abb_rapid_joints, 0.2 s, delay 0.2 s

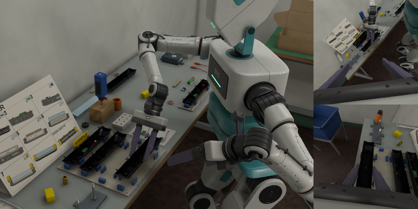R joints 93 22 -106 114 -123 51 55, 450 63 69, 36 44 -82, 77 -64 0, 49. L joints -21 68 62 112 119 -98 117, 350 381 287, 41 -62 -67, -91 -24 -34, 128. Torso joints 328. Base. Camera 641 1219 1009, -18 -84 -52, -98 20 3
T_ROB_R: MoveAbsJ [92.6,22.2,-106.3,113.7,-123.0,51.1,54.8], vmax, fine, tool0;
T_ROB_R: g_MoveTo 49.5;
T_ROB_L: MoveAbsJ [-20.8,68.0,62.1,112.4,119.2,-97.5,117.0], vmax, fine, tool0;
T_ROB_L: g_MoveTo 128.0;
Set_torso [327.7];
Set_base [0.0,0.0,0.0];

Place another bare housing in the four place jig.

T_ROB_R: MoveAbsJ [92.4,22.4,-106.7,113.3,-122.7,50.1,53.2], vmax, fine, tool0;
T_ROB_R: g_MoveTo 44.4;
Set_base [-0.1,0.1,0.0];
